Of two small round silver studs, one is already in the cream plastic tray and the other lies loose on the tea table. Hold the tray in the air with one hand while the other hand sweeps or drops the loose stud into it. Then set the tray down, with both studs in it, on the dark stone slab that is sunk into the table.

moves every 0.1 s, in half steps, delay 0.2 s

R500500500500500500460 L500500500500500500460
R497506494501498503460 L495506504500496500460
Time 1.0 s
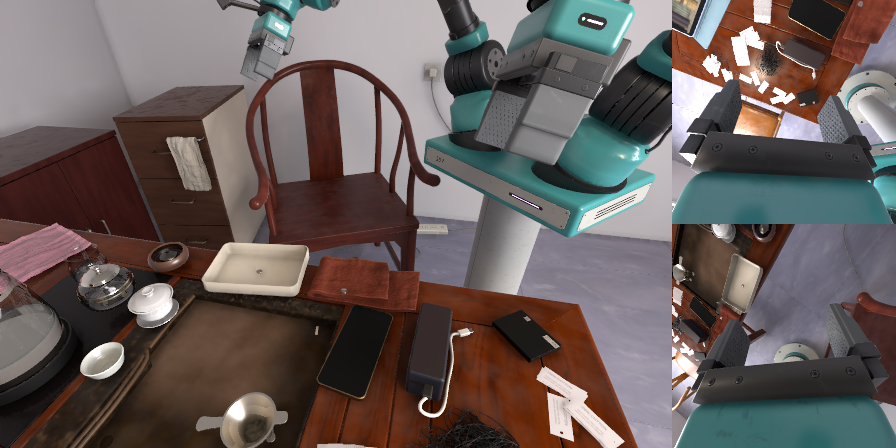C534 R459530442459582461452517586094 L541528326468592479514527595094

R493516483502492505460 L488518514500490500460
R489528469503486508460 L481532524499482502460
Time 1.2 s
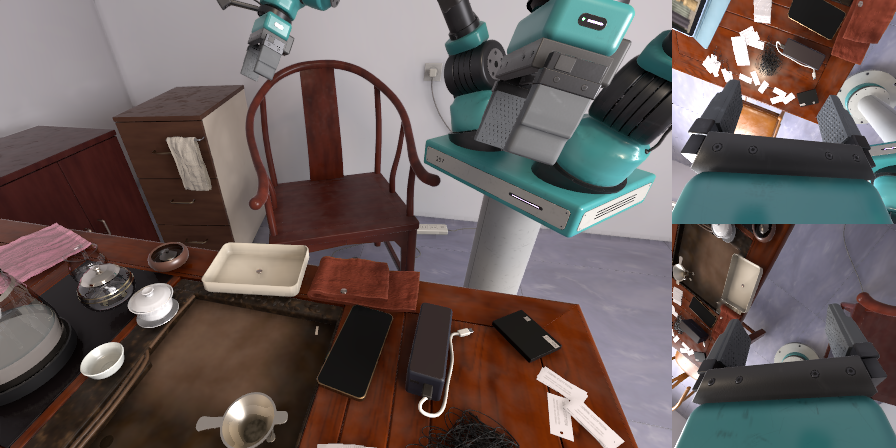C534 R459530441458582461451517586083 L541529326468592478513527596083

R482538457501480512460 L474542532496476503460
R479546449501474512460 L468548535496474503465
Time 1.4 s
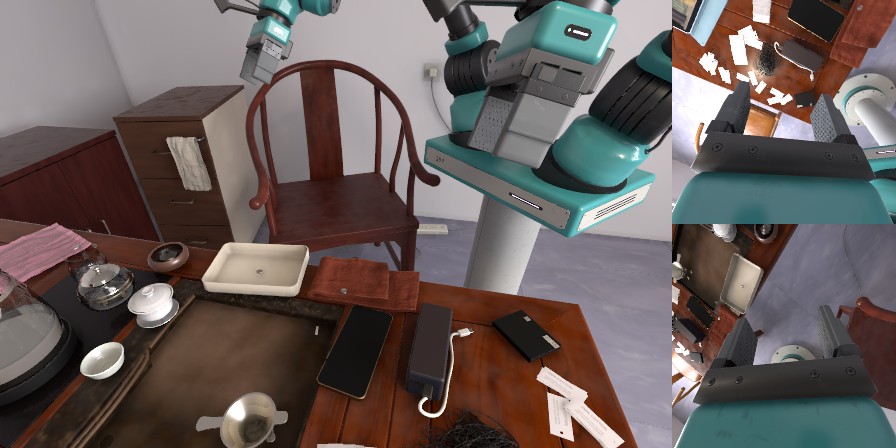C534 R458533438458581459447514583065 L539532329469592476506527596065

R478550443498472512460 L466550539497474505500
R479548441496472512500 L466550539498474508500
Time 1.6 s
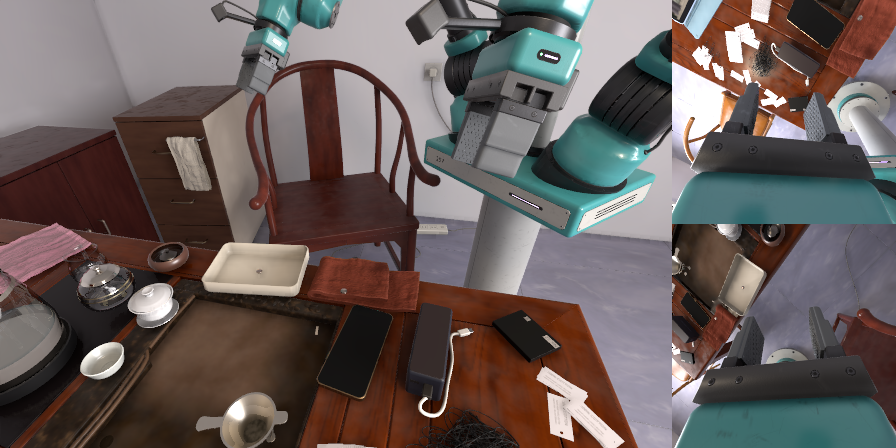C534 R455538433459580456438511578047 L536537333471591472497529596047

R480552442495470509500 L465550541499474511500
R479550441496470507500 L464550538498476512500
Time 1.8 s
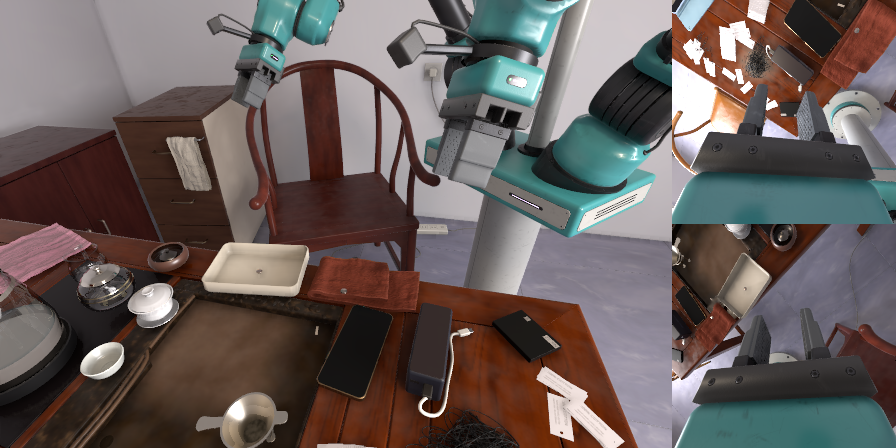C534 R454542428460578452432510573034 L533541336471591469489529595033

R478552443495470506500 L464552538499476515500
R480552442495470504500 L464554538501478516500
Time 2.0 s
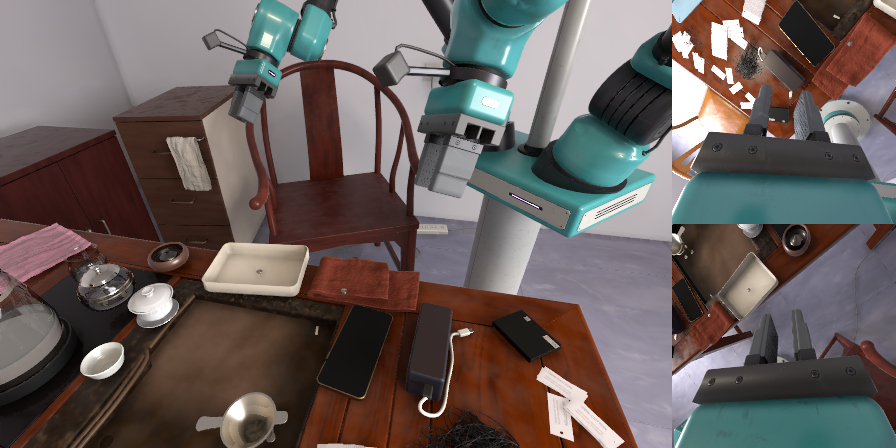C534 R451549420464576446422508563016 L528548341470589465477529593030

R480552444496470503500 L466552539501480516500
R481552445499470502500 L464552538502480517500
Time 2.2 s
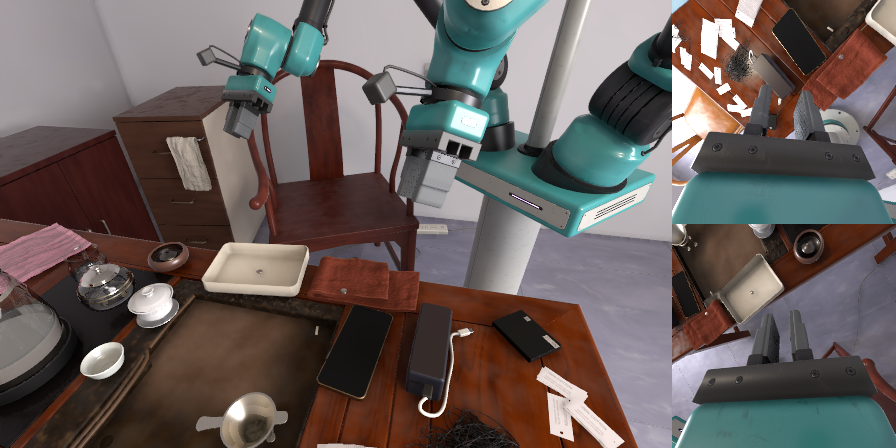C534 R449555414469574441416507553016 L524554345468587462467528590030

R481556445499470502500 L463556537504482518500
R481558445498470504500 L464558535506482519500
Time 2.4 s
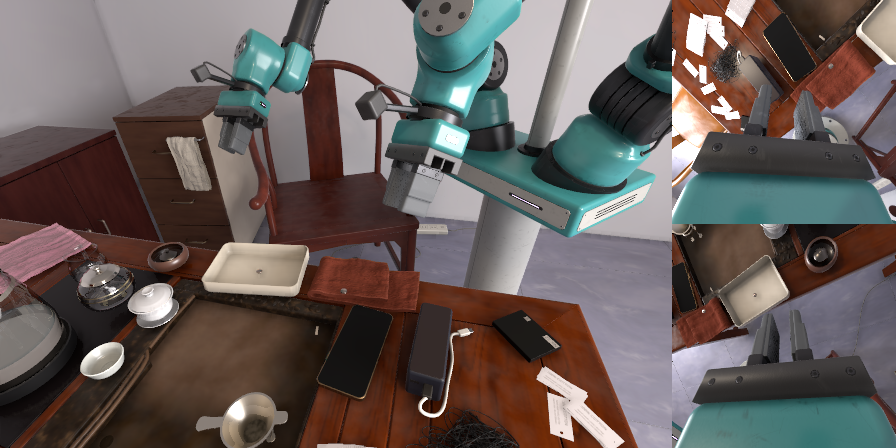C534 R447561408475574438410507544016 L520560349465585460459525588030

R480562444500470504500 L464560535508484520500
R482564443502472505500 L462564534509484521500
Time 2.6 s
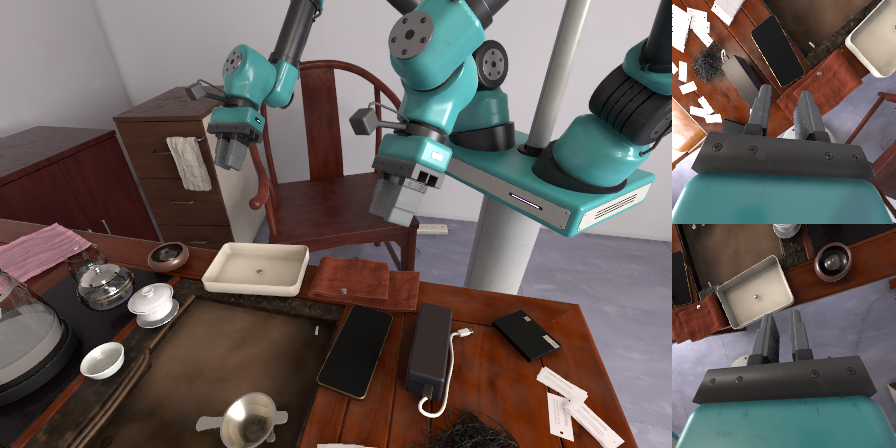C534 R446568402481574435406506533016 L516566353462583459452520585030

R483570446504474505500 L461570532512484520500
R486568454504480505500 L462574525513488518500
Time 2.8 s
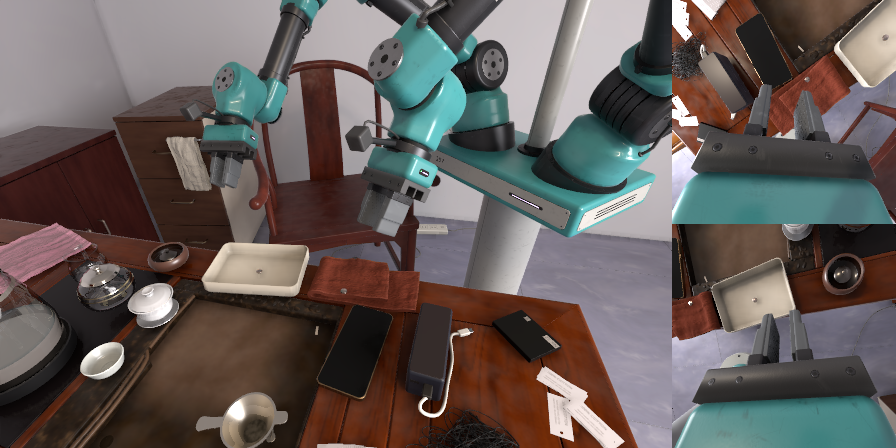C534 R444573397486574434403504525016 L513571355459581459447515584030

R488568462503488504500 L464582517512490515500
R494554472501494503500 L471572508506494510500
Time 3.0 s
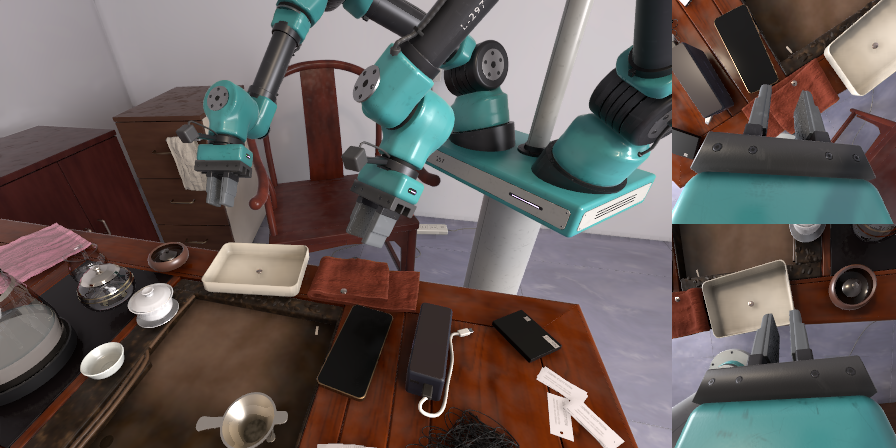C534 R442583390491575435401501515016 L508582359454580461441505581030

R496542482 L480556499
R497522492 L492528494501498503500
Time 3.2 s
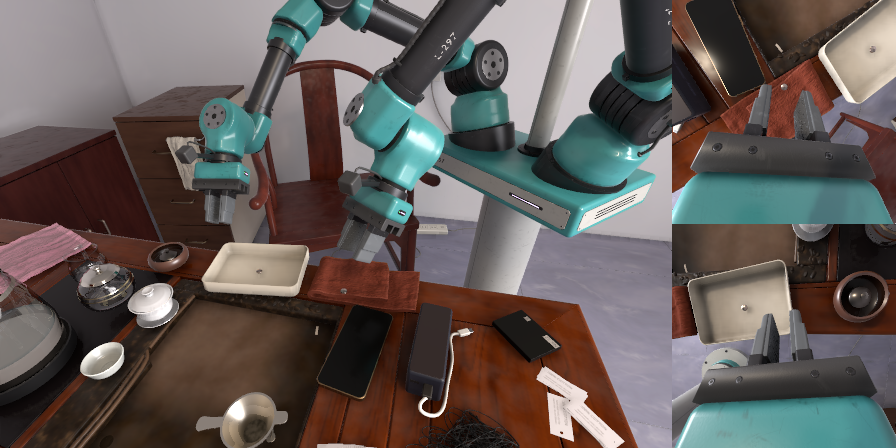C534 R441589387492576435401500512016 L504590360452579462439501580030

R499508497 L497510496
L500500500500500500500
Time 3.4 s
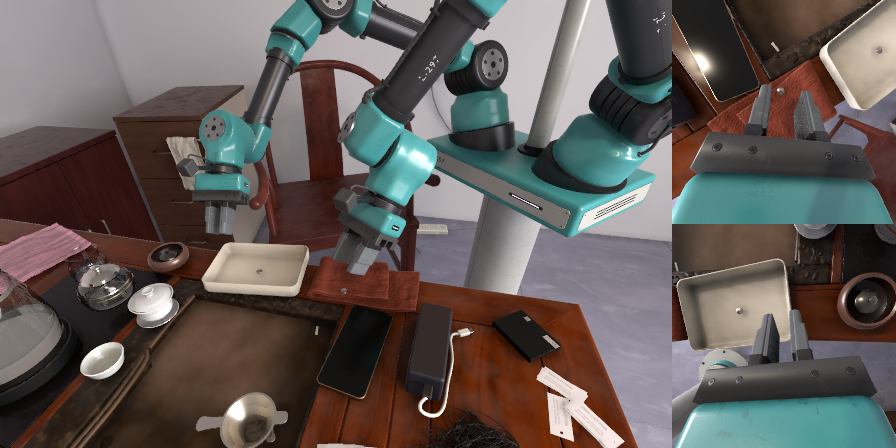C534 R441592386492576435401500512016 L503594359451579462439500579030

hold
L500500500500500500497
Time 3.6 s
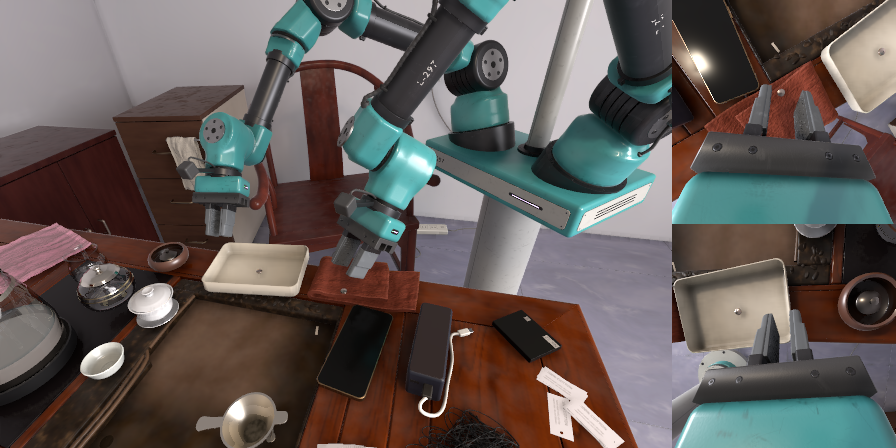C534 R441592386492576435401500512016 L503594359451579462439500579030

R498508495 L494506495
R494518486 L486516488500500500497
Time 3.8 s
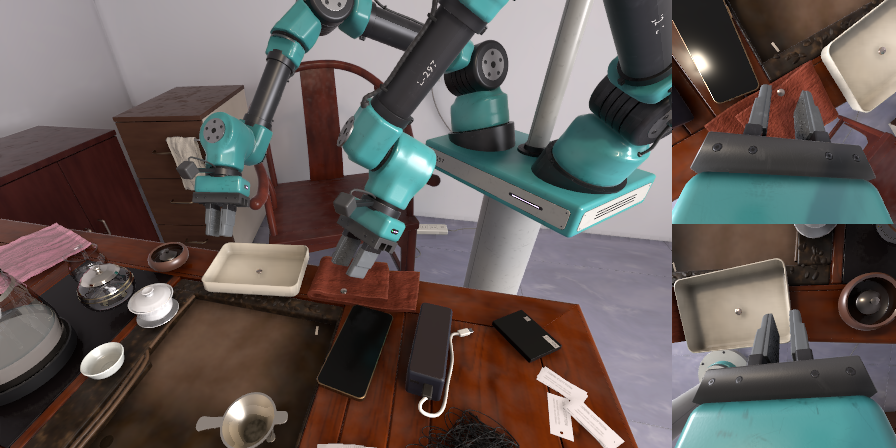C534 R441592386492576435401500512016 L503594359451579462439500579028

R492526480 L481522485
R491526482500500500497 L481524485500500500497
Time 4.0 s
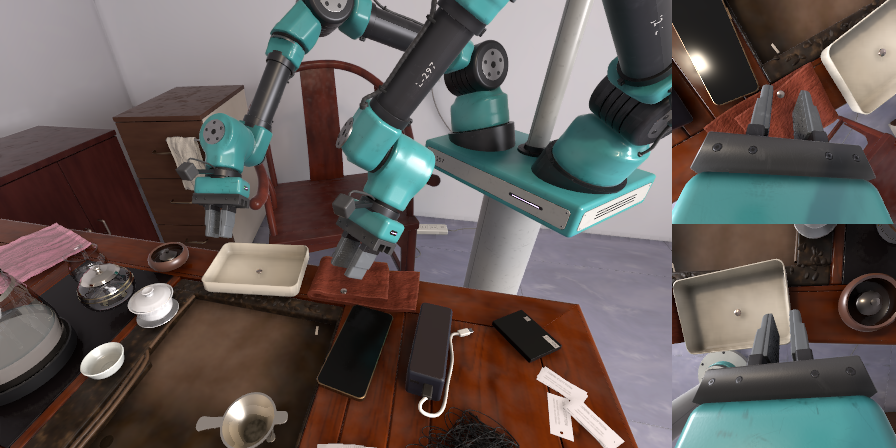C534 R441593385492576435401500512016 L502595359451579462439500579025

R494528486 L486522488
R497524489499500502497 L492520494500500500497
